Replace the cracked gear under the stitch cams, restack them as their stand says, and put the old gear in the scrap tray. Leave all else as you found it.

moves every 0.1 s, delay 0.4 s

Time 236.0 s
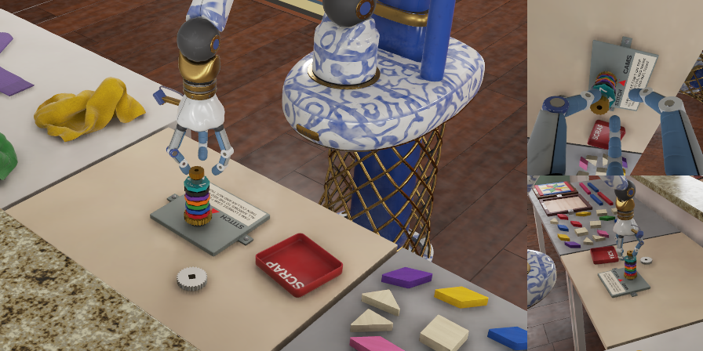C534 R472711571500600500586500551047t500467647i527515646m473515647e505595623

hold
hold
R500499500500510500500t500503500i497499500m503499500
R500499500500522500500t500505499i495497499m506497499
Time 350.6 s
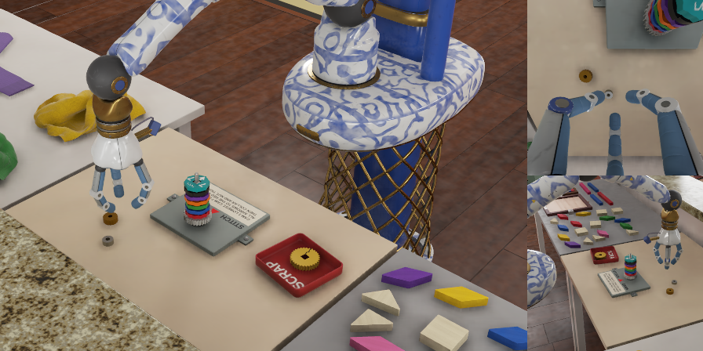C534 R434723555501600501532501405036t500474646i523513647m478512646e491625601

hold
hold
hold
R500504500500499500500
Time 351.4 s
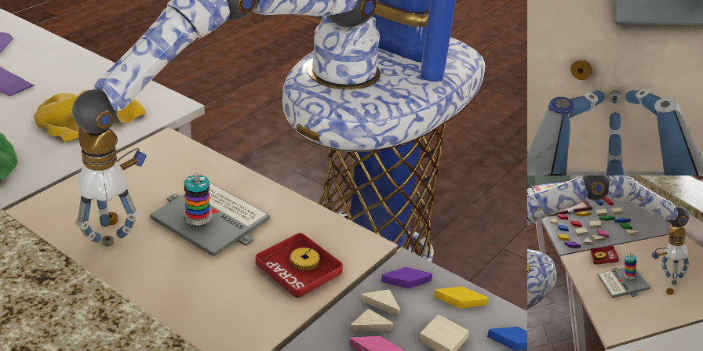C534 R428736553500600500532500405036t500474647i522513647m478513647e486638598

R500504500t500507501i493496501
R500502500t500502502i499499502m501499502
Rt500504500i497498500m503498500
Rt500501499m502499499
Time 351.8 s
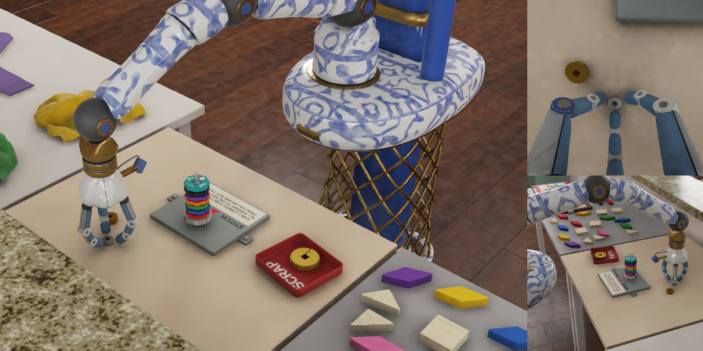C534 R428741553500600500532500405026t500478645i519511645m483510645e485640598

Rt500505498i494497497m506497497
Rt500506498i492496497m507496497
Ri493496497
R500499500
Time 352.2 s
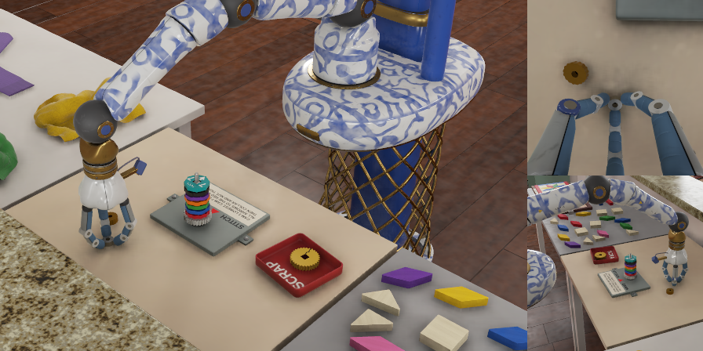C534 R428741553500600500532500405020t500482647i516509647m484509647e485641598

R500494500
R501486501
R506474502
R512465504e513467502
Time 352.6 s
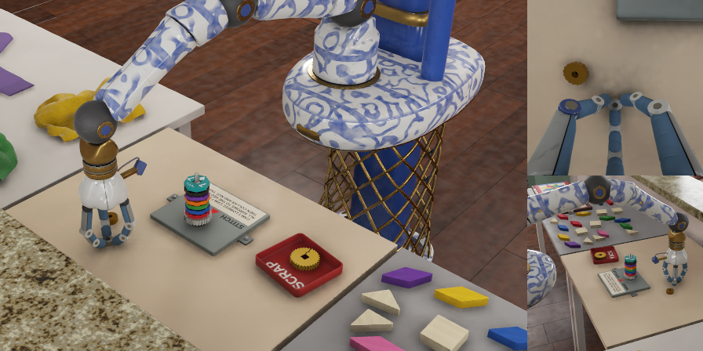C534 R428741553500600500532500405017t500484646i514508646m486508646e485641598

R521462507
R529462510
R535465512
R538468513
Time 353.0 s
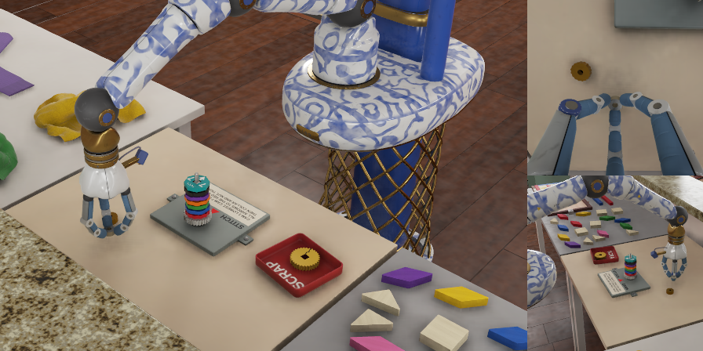C534 R430734553500600500532500405017t500484646i514508646m486508646e486636599

R541471513
R542474514
R544479514
R543484514
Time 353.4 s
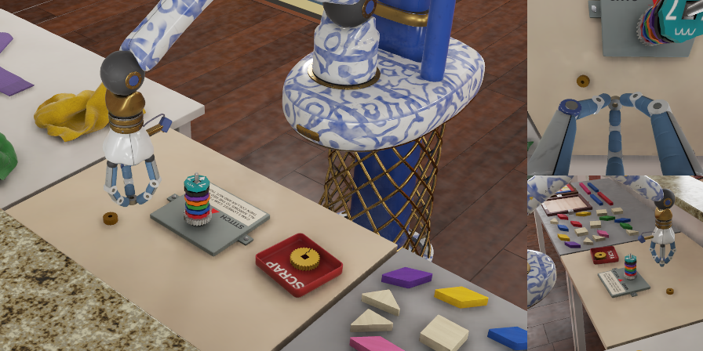C534 R440720557499600500532500405017t500484646i514508646m486508646e496617602

R536493512
R526501508
R513505504
R505504501
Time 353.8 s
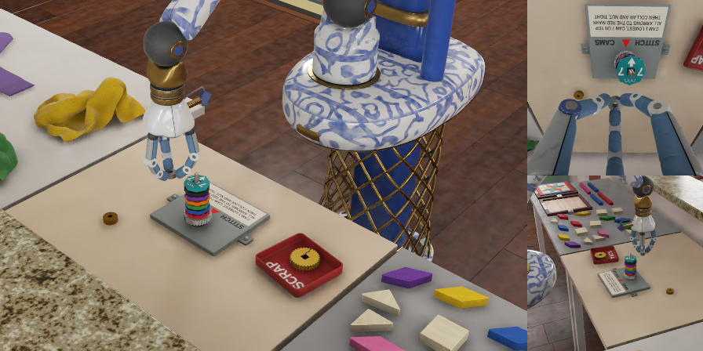C534 R461708563499600500532500405017t500484646i514508646m486508646e508600609

hold
hold
hold
R499503501
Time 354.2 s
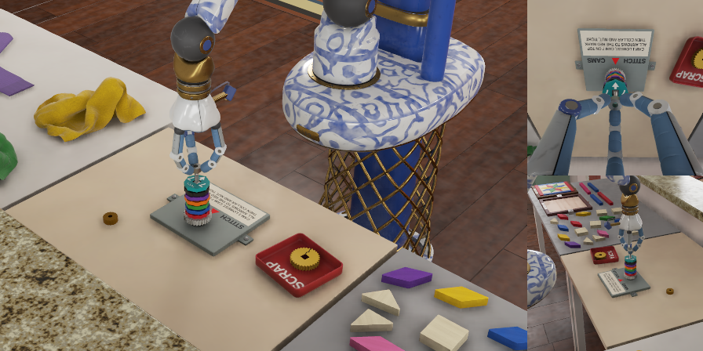C534 R470708566499600500533500405017t500484646i514508646m486508646e515595612

R499506501
R500507500
R500506500
R500503500
hold
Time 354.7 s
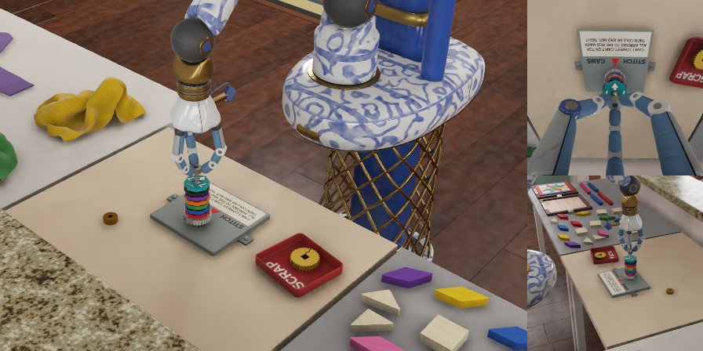C534 R470709566500600500533500405017t500484646i514508646m486508646e514595612

hold
R500504500
R500507500t500504498i496497498m504498498
R500507500t500501499i499499499m501499499
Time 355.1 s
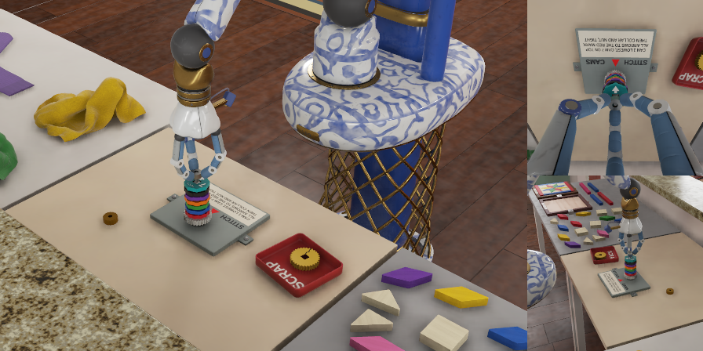C534 R470712567500600500533500405017t500484646i514508646m486508646e513596611

R500505500t500499500i501500500m499500500
Rt500498500i501501500m499501500
Rt500498500i502501500m498501500
Rt500497500i502501500m498501500
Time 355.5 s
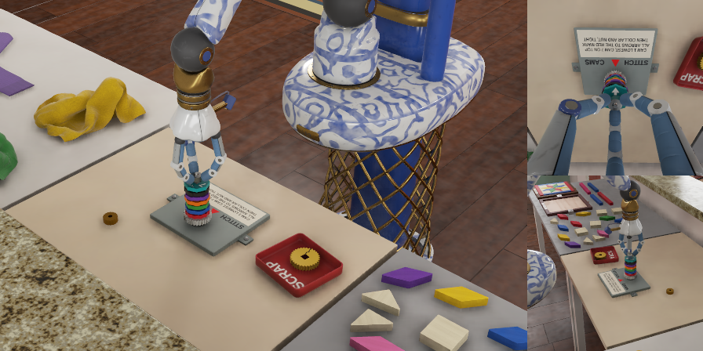C534 R470713566500600500533500405017t500484646i514508646m486508646e513597610

Rt500494500i505503500m495503500
hold
hold
R500490500t500498500i503501500m498502500
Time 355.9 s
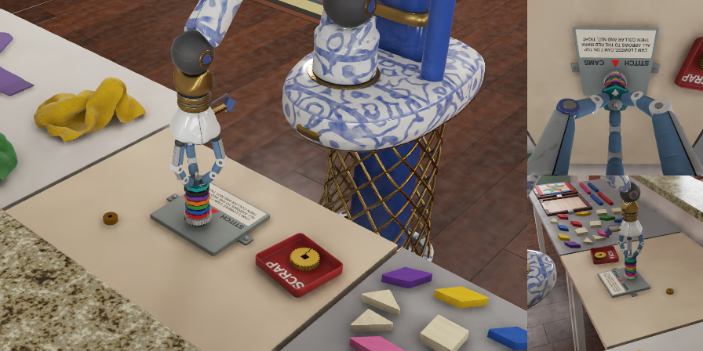C534 R470715566500600500533500405021t500482646i516509646m484509646e513598610

R499480500t500496500i504502500m496502500
R495475501500497500500
R489478501500492500500
R479488502500487500500m499501500
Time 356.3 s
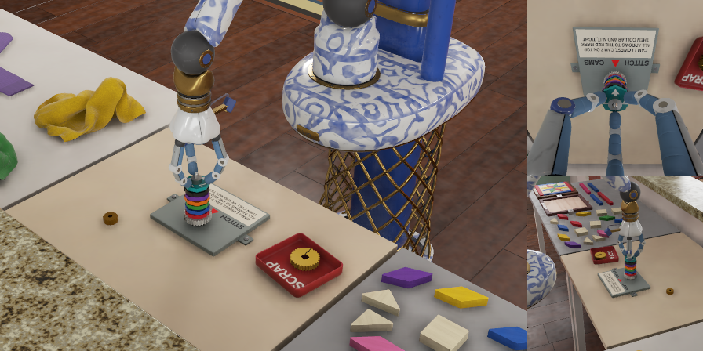C534 R470714566500600500533500405031t500476646i520512646m479512646e513597610

R470498502500484500500
R466508503500482500500
R465514503500481500500
R466518503500482500500
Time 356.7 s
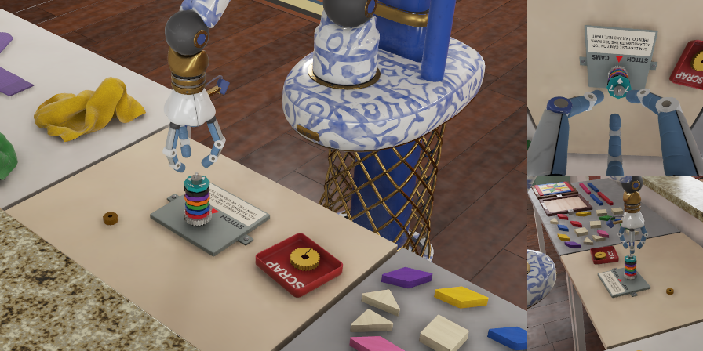C534 R466705567500600500540500408039t500473646i524513646m476513646e514595613

R467521503500482501500e476522494
R468523503500482501500e477522495
R469524503500482501500
R471525502500482501500
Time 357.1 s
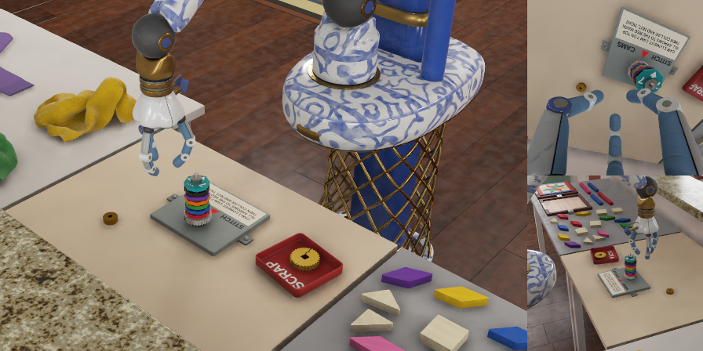C534 R452709568501600500563500422039t500472646i524514646m476514646e504600613

R473527501499482501500
R475529502499482501500
R478529502500482501500
R485526501500485501500
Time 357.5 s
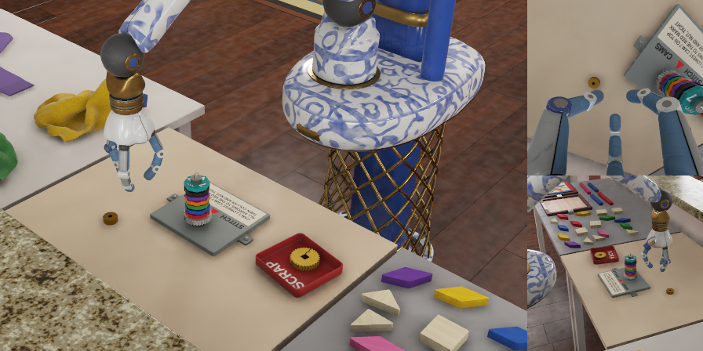C534 R438719569501600501581500442039t500472646i524514646m476514646e493610611

R492520500500490500500
R496513501499495500500
R499507501
R500502500500500501500
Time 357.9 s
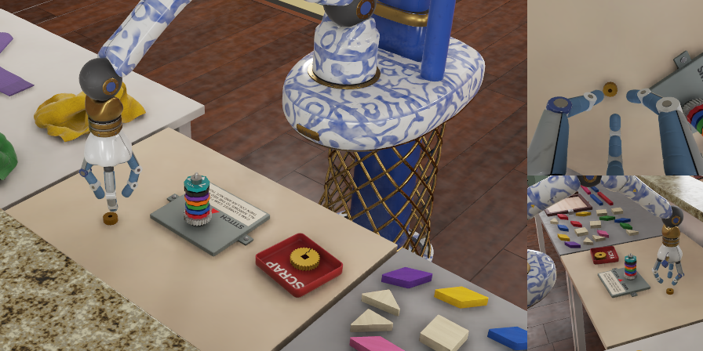C534 R428731570500600501594500465039t500472646i524514646m476514646e483623611

hold
hold
hold
R500504500
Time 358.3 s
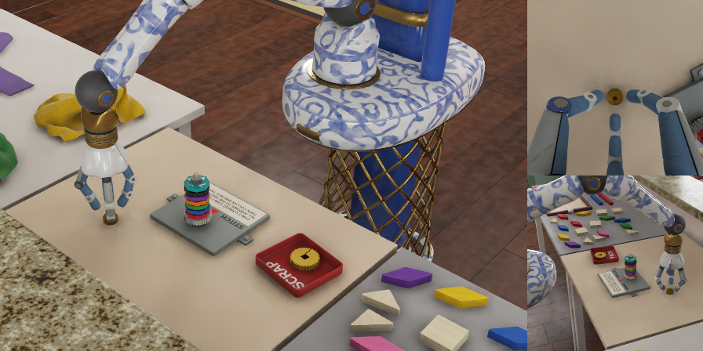C534 R427736570501600500596499472039t500472646i524514646m476514646e480628611

R500508500t500502500i498499500m501499500
R500510500t500503499i496498499m505497499
R500509500t500501500i499500500m501499500
R500506500t500504500i497498500m504498500
R500504500i497498501m503498501
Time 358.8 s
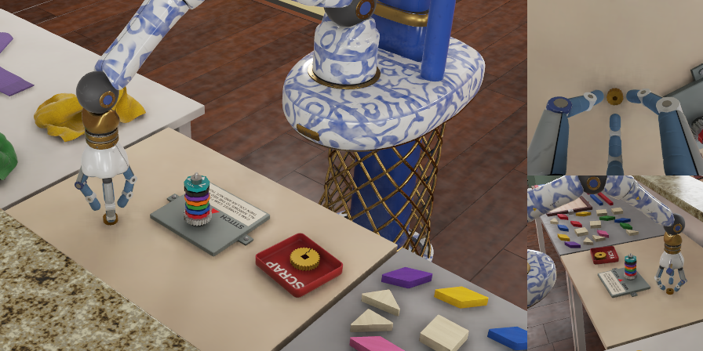C534 R427736570500600500596500472039t500472646i524514646m476514646e480628611

Rt500504500
Rt500504500i496498500m504498500
Rt500504501i496498500m504498500
Rt500501500i498499499m502499499
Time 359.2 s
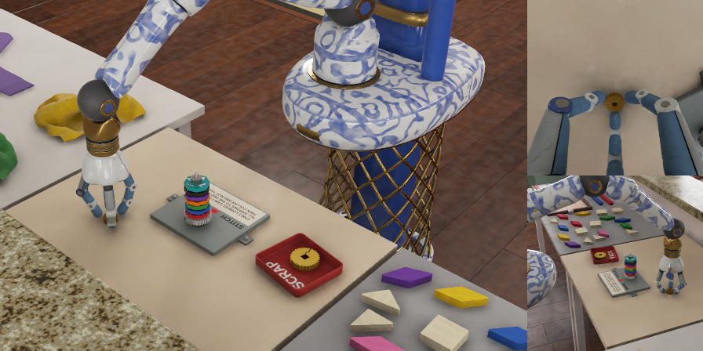C534 R427741570500600500596500472034t500475646i522513646m479512646e480631610

R500499500t500505497i491495496m509494495
R500495500t500511494i484491491m517490491
R501488500500499500500t500515493i481489489m520489489
R503480500500496500500t500515493m520489489
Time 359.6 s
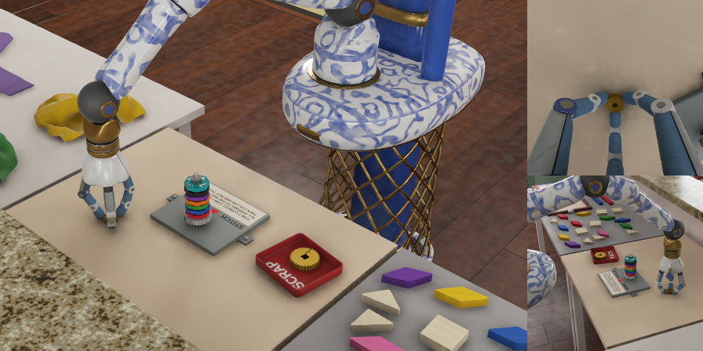C534 R427741570500600500596500472026t500479647i518510647m482511647e480631610

R507474500500492500500m519490489
R514471499500487500500
R519469498500483500500
R524471498500482500500
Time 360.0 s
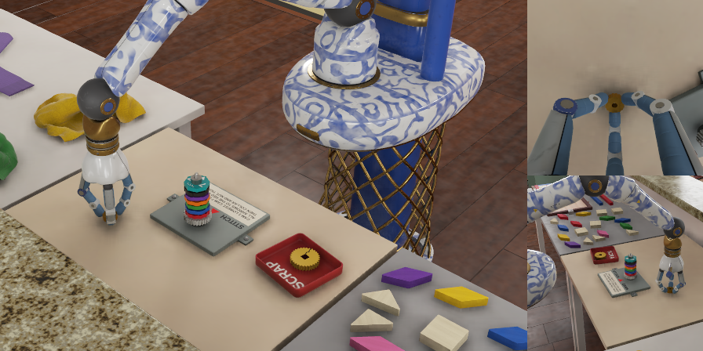C534 R427739570500600500596500472023t500480646i517509646m483509646e480629611

R527473498500481499500
R529475498501481499500
R530477498501481500500
R532479497500482500500
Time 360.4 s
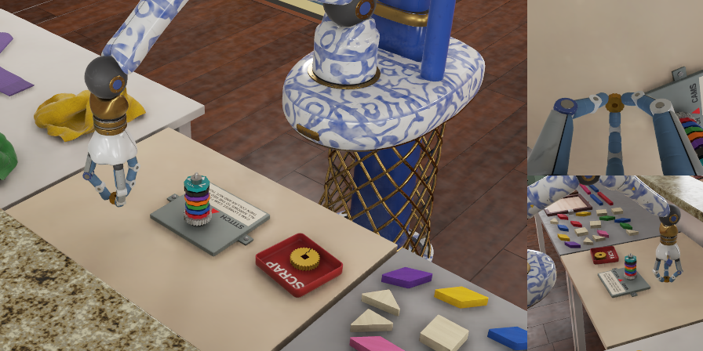C534 R432727569499600500599501490022t500480646i517509646m484509646e484619614

R533481497500482499500
R533483498500481499500
R534484498500481499500e519482505
R535487498501481499500e519484504
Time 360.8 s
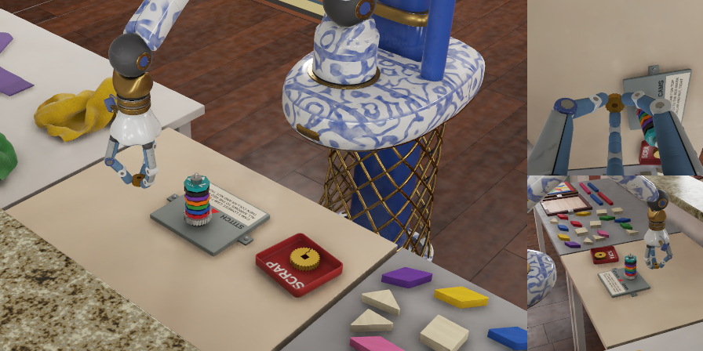C534 R444716569499600500598501518022t500480646i517509646m484509646e491608617

R533491497501482500500
R525498498500485500500
R516503498500489499500
R507505499
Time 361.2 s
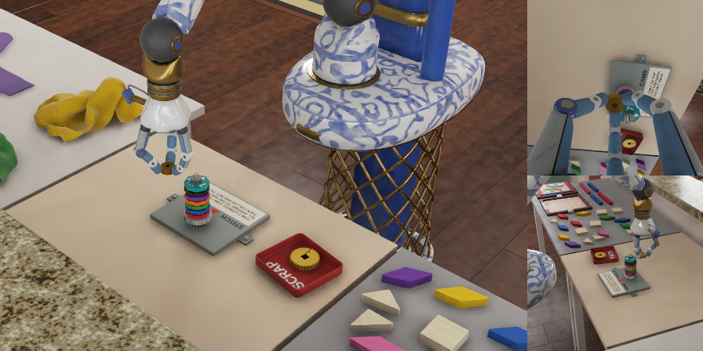C534 R459709567500600499590500544022t500480646i517509646m484509646e499599621

R503504500
R501502500500500500500
hold
hold
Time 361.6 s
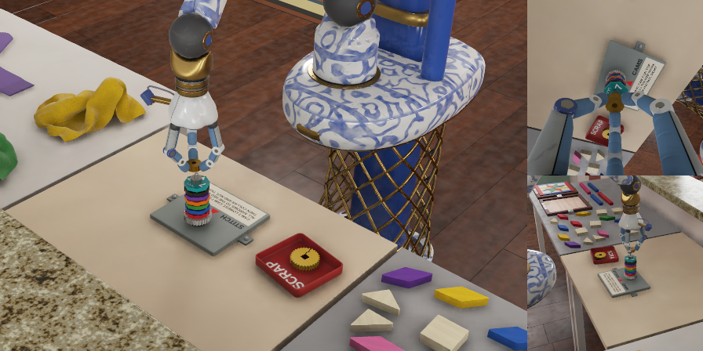C534 R469707566500600500577500563022t500480646i517509646m484509646e504595622

hold
R499500500
R499502500
R499503501
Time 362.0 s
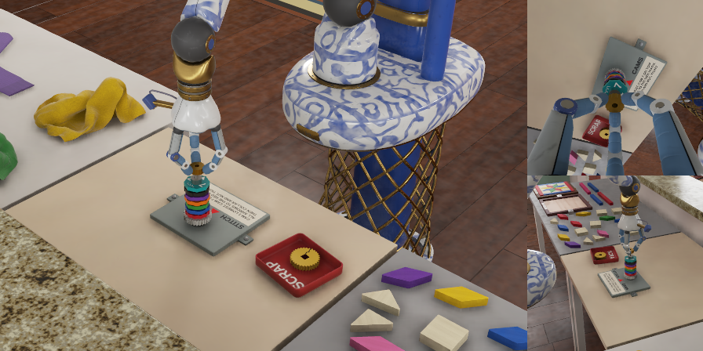C534 R470709566500600500577500564022t500480646i517509646m484509646e503596621

R500504501
R500505500
R500505500
R500503500
Ri483488490m518489489
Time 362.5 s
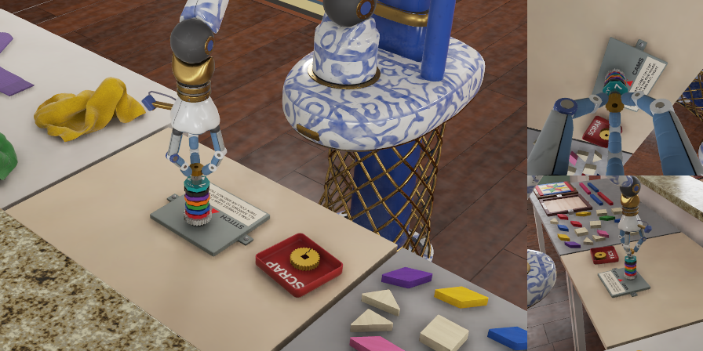C534 R470709566500600500577500564022t500480646i517509646m484509646e503596621

hold
hold
R500500500500511500500
R500500500500525500500
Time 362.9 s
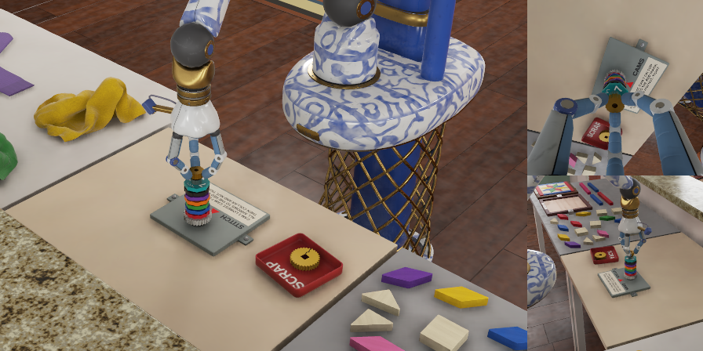C534 R470711566500600500577500564022t500480646i517509646m484509646e502597621

R500500500500539500500
R500500500500550500500
R499500500499556499500
R499500500499555499500
R499500500500556500500
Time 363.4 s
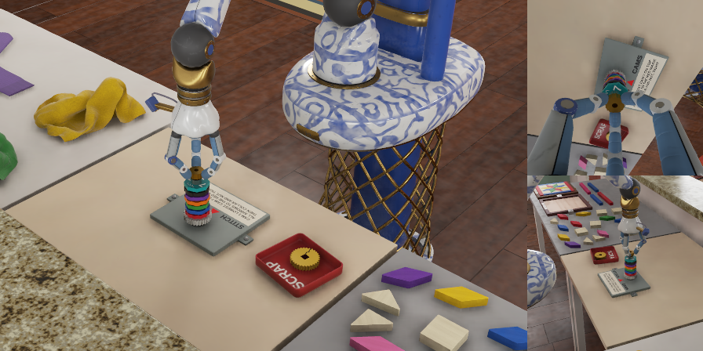C534 R470711566500600500587500550022t500480646i517509646m484509646e503597620

R500500500500556500500i482490490m517489490
R500500500500556499500
R499500501500556499500e513501488
R500500501500556500500
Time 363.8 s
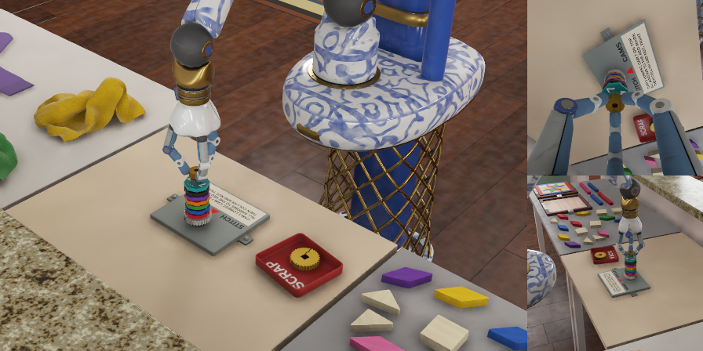C534 R470711566500600499597500475022t500480646i517509646m484509646e508596616

R500500500500556500500
R500500501500555499500
R500500501500556499500
R500501501500556500500
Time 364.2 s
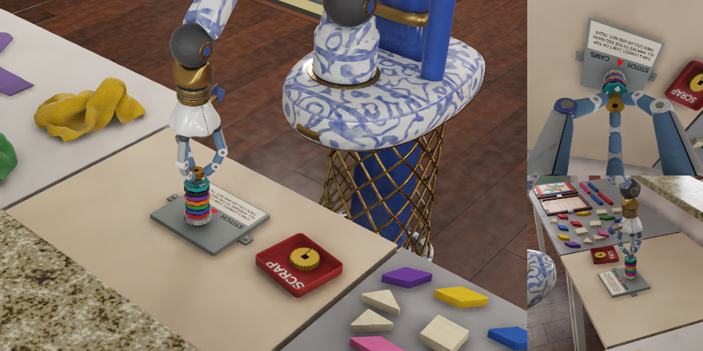C534 R470711566500600500547500412022t500481645i517509646m484509646e513596612

R500500501500556500500
R500500500499556500500
R500501500499556500500
R501500501500556499500e514506487
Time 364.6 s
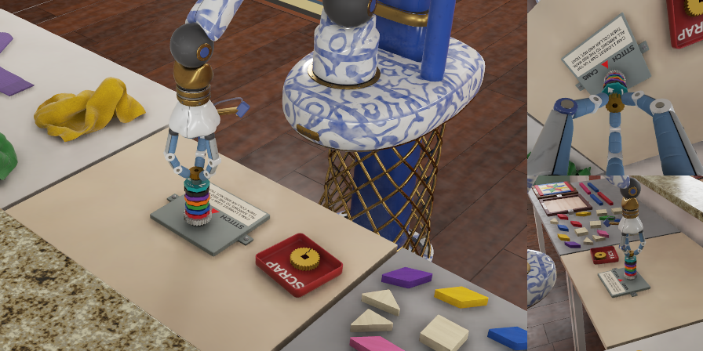C534 R470711566500600500467500405022t500481645i517509646m484509646e517597607

R500500500500556499500
R501500500500555500500
R501500500500555500500
R501501500500556500500
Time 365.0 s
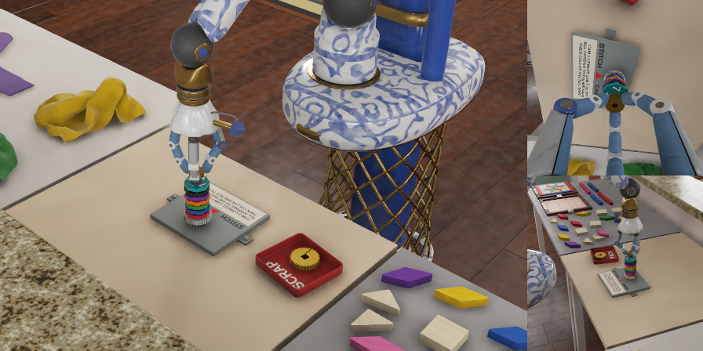C534 R470711566500600500408500460022t500481645i517509646m484509646e522598603

R500501500500556500500
R500500500499555500500
R501500500499556500500
R501501500500557499500e514512485
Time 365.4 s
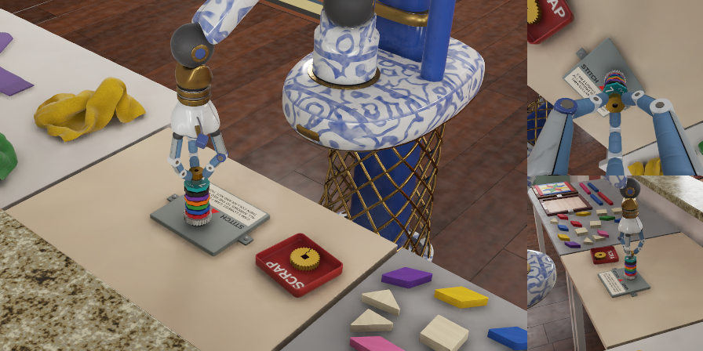C534 R470711567500600500409500541022t500481645i517509646m484509646e528601598

R500501499500556499500
R500500499500556500500
R500500500500554500500
R500501499500544500500
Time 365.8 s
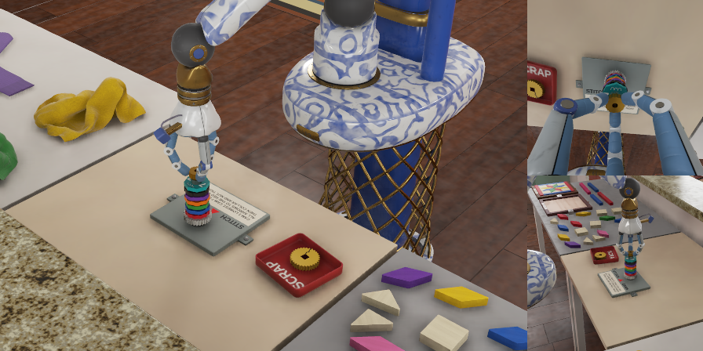C534 R470711567500600500459500591022t500481646i517509646m484509646e533604593

R500500499500532500500
R500498500500518500500
R500497500
hold
